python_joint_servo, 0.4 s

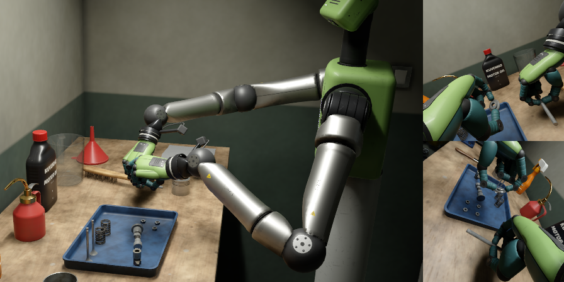R joints 75 -1 -83 52 99 -54 -36, 595 171 57, -5 6 -100, 16 99 5, 0, tips 18 37 106, 19 54 107, 7 44 64, -10 41 57, -22 41 52. L joints 6 45 -8 121 25 -48 46, 562 276 120, 49 -30 -82, -87 -15 -47, 10, tips 18 -29 107, 18 -63 109, 6 -44 63, -10 -42 57, -22 -42 51. Camera 47 1506 686, 24 -92 -31, -96 -27 5
right.servo_j([1.308, -0.026, -1.447, 0.899, 1.730, -0.938, -0.637])
right.gripper.move(0.000)
right.move_thumb(0.018, 0.037, 0.106)
right.move_index(0.019, 0.054, 0.107)
right.move_middle(0.007, 0.044, 0.064)
right.move_ring(-0.010, 0.041, 0.057)
right.move_little(-0.022, 0.041, 0.052)
left.servo_j([0.111, 0.785, -0.138, 2.118, 0.441, -0.842, 0.801])
left.gripper.move(0.010)
left.move_thumb(0.018, -0.029, 0.107)
left.move_index(0.018, -0.063, 0.109)
left.move_middle(0.006, -0.044, 0.063)
left.move_ring(-0.010, -0.042, 0.057)
left.move_little(-0.022, -0.042, 0.051)

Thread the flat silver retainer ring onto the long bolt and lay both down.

right.servo_j([1.342, -0.023, -1.398, 0.849, 1.773, -0.975, -0.409])
right.move_thumb(0.018, 0.044, 0.102)
right.move_index(0.020, 0.047, 0.103)
right.move_middle(0.007, 0.045, 0.063)
right.move_ring(-0.011, 0.044, 0.055)
right.move_little(-0.022, 0.042, 0.051)
left.servo_j([-0.012, 0.609, -0.025, 2.190, 0.270, -0.660, 0.873])
left.gripper.move(0.000)
left.move_thumb(0.018, -0.037, 0.103)
left.move_index(0.020, -0.052, 0.103)
left.move_middle(0.006, -0.045, 0.063)
left.move_ring(-0.011, -0.043, 0.056)
left.move_little(-0.021, -0.041, 0.052)
